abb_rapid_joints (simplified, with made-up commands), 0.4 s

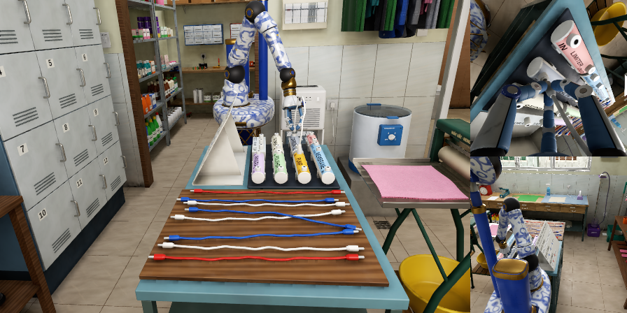R joints -40 25 16 133 -81 20 114, 349 299 904, 38 12 -92, 88 25 40, 9, tips 0 -11 145, 11 7 146, -12 7 146. Torso joints 563. Base. Camera 1814 174 1345, -92 -10 -37, -9 99 -4
MoveAbsJ [-40.1,24.6,15.7,132.8,-80.6,20.3,113.5], v10, fine, tool0;
g_MoveTo 9.0;
Set_thumb [0.0,-11.1,144.6];
Set_index [11.0,6.7,145.5];
Set_middle [-11.6,7.0,145.8];
Set_torso [562.8];
Set_base [0.0,0.0,0.0];

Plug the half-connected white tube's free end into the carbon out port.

MoveAbsJ [-40.8,25.6,14.9,132.8,-83.1,20.1,116.1], v20, fine, tool0;
g_MoveTo 12.0;
Set_thumb [0.0,4.9,135.6];
Set_index [-18.0,-4.3,125.5];
Set_middle [17.3,-5.8,125.6];
Set_base [0.0,0.1,0.0];
